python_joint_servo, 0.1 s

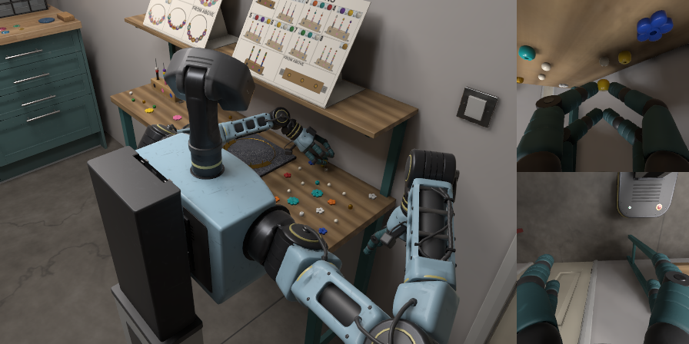R joints 66 110 -30 136 124 -108 -54, 251 -351 1071, 0 1 -100, 0 100 1, 112, tips 19 -66 131, 19 66 131, -19 66 131, -19 -66 131. L joints 52 37 -46 64 -84 52 37, 673 190 861, 49 -65 -59, 80 60 0, 9, tips 18 13 131, 19 -12 130, -19 -7 129, -19 7 129. Torso joints 636. Base. Camera -343 -608 1706, 53 61 -58, 76 -65 1
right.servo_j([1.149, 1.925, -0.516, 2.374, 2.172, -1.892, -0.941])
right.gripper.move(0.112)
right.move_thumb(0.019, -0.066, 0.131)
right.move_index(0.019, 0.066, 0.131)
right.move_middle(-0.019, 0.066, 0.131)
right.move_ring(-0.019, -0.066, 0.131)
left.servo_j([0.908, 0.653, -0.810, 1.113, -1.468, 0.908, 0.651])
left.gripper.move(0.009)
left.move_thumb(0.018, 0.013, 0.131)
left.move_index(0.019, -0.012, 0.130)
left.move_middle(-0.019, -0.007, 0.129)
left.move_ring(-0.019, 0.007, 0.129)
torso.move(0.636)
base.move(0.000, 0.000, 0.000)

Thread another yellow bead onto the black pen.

left.servo_j([0.843, 0.817, -0.748, 1.254, -1.427, 0.879, 0.723])
left.gripper.move(0.000)
left.move_thumb(0.018, 0.009, 0.129)
left.move_index(0.019, -0.005, 0.127)
left.move_middle(-0.019, -0.005, 0.128)
left.move_ring(-0.019, 0.006, 0.128)
